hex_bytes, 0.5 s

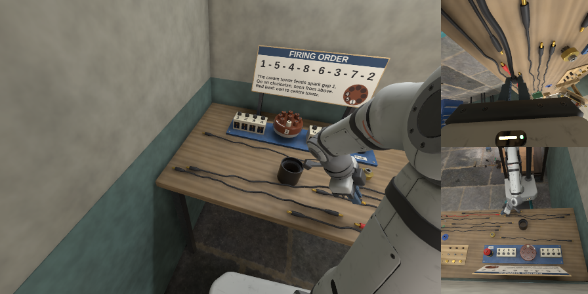R 402 501 318, 61 77 -20, 50 -18 85, 13. Base. Camera 599, 0 68 73, 100 0 0

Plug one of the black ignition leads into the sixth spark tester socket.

9EB6EF371844A81BA4FFF800800800
